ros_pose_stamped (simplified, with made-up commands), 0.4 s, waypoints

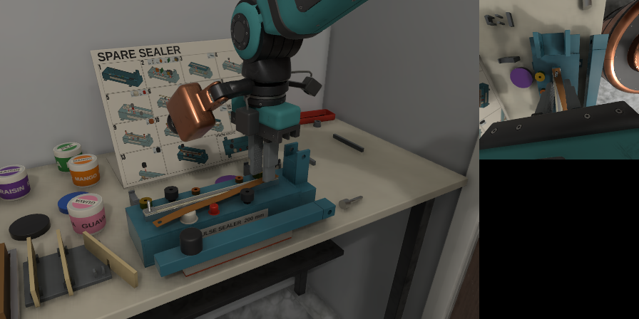R 554 128 84, 0 0 -100, -92 -39 0, 21. Camera 33 313 379, 86 -24 -45, -27 -96 0
pose: {position: {x: 0.5538, y: 0.1277, z: 0.0837}, orientation: {x: 0.835, y: -0.550, z: 0.001, w: 0.002}}
gripper: {position: 0.0209}

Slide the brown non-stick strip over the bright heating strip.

pose: {position: {x: 0.4927, y: 0.2695, z: 0.0987}, orientation: {x: 0.835, y: -0.550, z: 0.001, w: 0.002}}
